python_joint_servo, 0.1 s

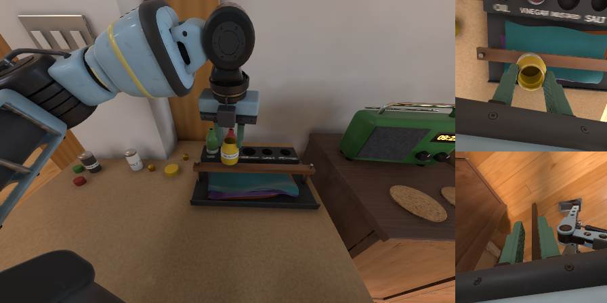R joints 141 111 -82 144 -76 105 -56, 268 -429 62, 1 0 -100, -100 -1 -1, 20. L joints 146 32 -84 100 98 -102 81, 539 142 163, 16 5 -99, 22 -98 -1, 35. Torso joints 222. Base. Head 22 38. Camera 250 32 372, 73 29 -62, 37 -93 0
right.servo_j([2.453, 1.933, -1.428, 2.514, -1.333, 1.828, -0.971])
right.gripper.move(0.020)
left.servo_j([2.544, 0.563, -1.458, 1.747, 1.709, -1.777, 1.418])
left.gripper.move(0.035)
torso.move(0.222)
base.move(0.000, 0.000, 0.000)
head.move(0.382, 0.663)

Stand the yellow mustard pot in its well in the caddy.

right.servo_j([2.453, 1.933, -1.429, 2.513, -1.333, 1.827, -0.972])
left.servo_j([2.531, 0.487, -1.465, 1.611, 1.668, -1.771, 1.336])
left.gripper.move(0.029)
